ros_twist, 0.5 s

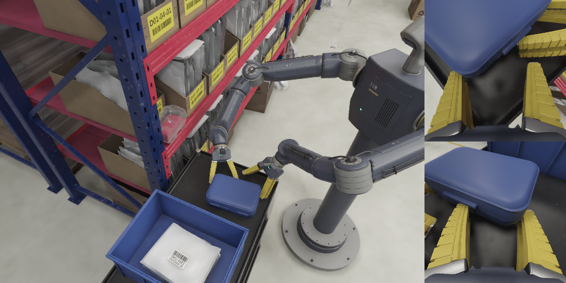R 721 -169 875, 30 81 -49, 91 -40 -10, 95. L 609 -94 877, 62 -9 -78, 5 -99 16, 110. Camera 1116 501 1959, -31 -62 -72, -89 45 -1

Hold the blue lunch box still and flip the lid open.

right_twist: {linear: {x: -0.013, y: 0.024, z: 0.008}, angular: {x: 0.10, y: 0.18, z: 0.02}}
right_gripper: {position: 0.086}
left_twist: {linear: {x: 0.009, y: -0.013, z: -0.008}, angular: {x: -0.06, y: 0.01, z: -0.09}}
left_gripper: {position: 0.110}
